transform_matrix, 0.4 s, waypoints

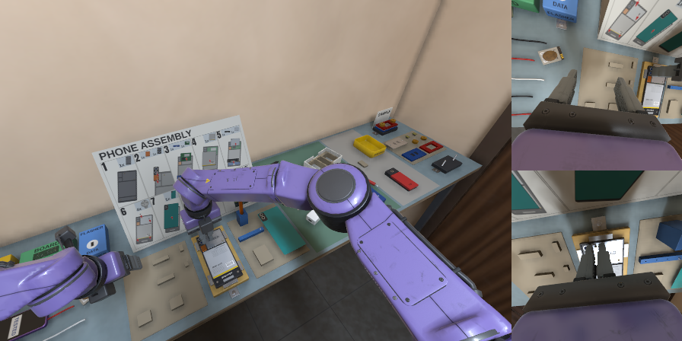R 558 32 831, 0 0 -100, 30 -95 0, 10. L 456 224 909, 49 -3 -87, 22 -96 15, 70. Base. Camera 132 -19 1449, 73 -17 -66, -22 -97 0
right matrix: 0.954 0.301 0.000 0.558 0.301 -0.954 -0.003 0.032 -0.001 0.003 -1.000 0.831; gripper: 0.010
left matrix: 0.846 0.219 0.486 0.456 0.264 -0.964 -0.026 0.224 0.462 0.151 -0.874 0.909; gripper: 0.070
base: 0.000 0.000 0.000

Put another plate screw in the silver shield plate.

right matrix: 0.948 0.318 0.000 0.560 0.318 -0.948 -0.003 0.031 -0.001 0.003 -1.000 0.844
left matrix: 0.847 0.219 0.485 0.456 0.265 -0.964 -0.028 0.224 0.461 0.152 -0.874 0.909
